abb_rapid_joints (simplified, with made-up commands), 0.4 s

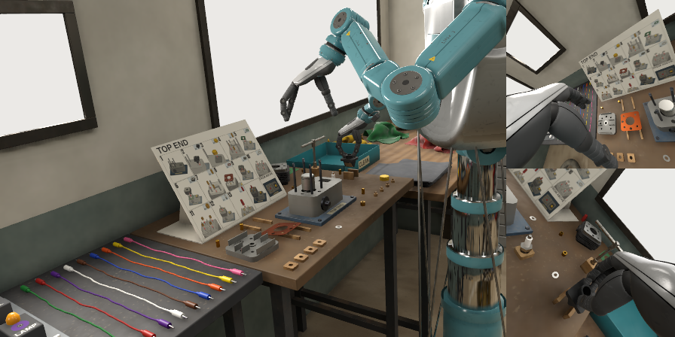R joints -24 18 13 118 13 -58 14, 314 -373 92, 0 0 -100, 97 -26 0, 17, tips 17 32 124, 23 65 124, 6 62 125. L joints 47 26 -48 124 25 -108 57, 435 118 329, 0 0 -100, -100 0 0, 96, tips 15 12 123, 21 -106 124, 4 -106 125. Torso joints 510. Base. Camera 410 1212 498, 16 -95 -26, -99 -14 -10
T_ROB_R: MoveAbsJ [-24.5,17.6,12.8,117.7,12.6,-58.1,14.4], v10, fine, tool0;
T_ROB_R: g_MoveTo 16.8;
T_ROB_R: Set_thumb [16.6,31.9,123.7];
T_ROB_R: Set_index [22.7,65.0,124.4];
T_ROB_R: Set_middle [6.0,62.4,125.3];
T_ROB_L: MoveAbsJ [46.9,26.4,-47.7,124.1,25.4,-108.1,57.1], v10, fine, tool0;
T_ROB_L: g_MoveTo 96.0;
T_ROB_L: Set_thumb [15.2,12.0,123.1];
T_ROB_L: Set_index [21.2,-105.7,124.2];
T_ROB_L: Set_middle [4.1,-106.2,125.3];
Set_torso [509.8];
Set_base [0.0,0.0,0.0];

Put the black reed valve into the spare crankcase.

T_ROB_R: MoveAbsJ [-20.1,15.0,8.4,126.2,6.7,-70.1,17.7], v150, fine, tool0;
T_ROB_R: g_MoveTo 2.3;
T_ROB_R: Set_thumb [16.6,47.7,118.1];
T_ROB_R: Set_index [22.9,61.9,123.4];
T_ROB_R: Set_middle [5.6,50.8,120.4];
T_ROB_L: MoveAbsJ [46.8,26.4,-47.7,124.1,25.4,-108.1,57.1], v10, fine, tool0;
